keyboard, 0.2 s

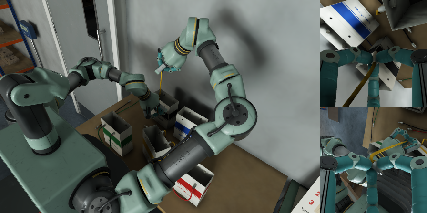R 28 432 687, -39 81 43, 39 57 -72, 9, tips 0 -12 131, 12 8 133, -11 3 131. L 36 698 703, 46 87 17, -74 48 -47, 7, tips 0 14 132, 9 -5 132, -8 -4 132. Base. Camera 1801, 4 68 73, 100 -6 0

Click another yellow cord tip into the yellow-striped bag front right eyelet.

R> d3 f6 s2 x9 L> x3
